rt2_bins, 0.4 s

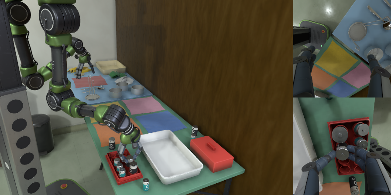R 173 -524 863, -2 0 -100, -91 42 2, 24, tips 0 -22 144, 12 19 146, -12 20 146. L 462 203 1026, 0 0 -100, 98 17 0, 126, tips 0 75 145, 12 -74 147, -12 -74 147. Base. Camera -408 -1111 1523, 70 60 -40, 66 -75 3

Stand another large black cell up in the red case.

0 128 128 128 128 128 128 188 128 112 133 128 143 133 128 142 132 128 128 128 128 128 128 0 128 128 128 128 128 128 128 128 128 128 128 128
